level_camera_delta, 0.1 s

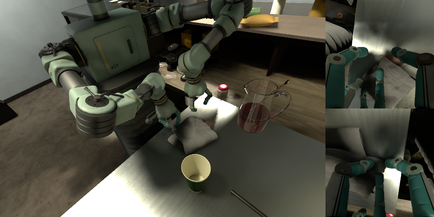R -39 591 511, 23 97 -8, -16 12 98, 25, tips 0 -21 147, 17 10 146, -19 10 147. L 85 534 584, 11 99 11, 99 -11 -1, 50, tips 0 33 147, 29 -17 146, -29 -16 147. Camera 1519, -10 68 73, 99 15 0

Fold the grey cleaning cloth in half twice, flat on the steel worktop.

R502502499500500500481t500506499i496498500m506497499 L500500500t500500500i501500500m500500500
